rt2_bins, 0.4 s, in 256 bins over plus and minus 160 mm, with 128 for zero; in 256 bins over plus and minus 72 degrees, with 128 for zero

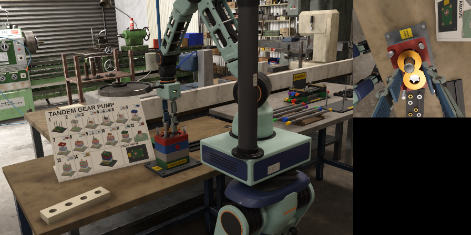R 435 56 182, 0 0 -100, 100 0 0, 43. Base. Camera -723 800 608, 80 -54 -27, -57 -82 -5

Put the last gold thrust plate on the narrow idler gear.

0 128 128 121 128 128 128 182 128 128 128
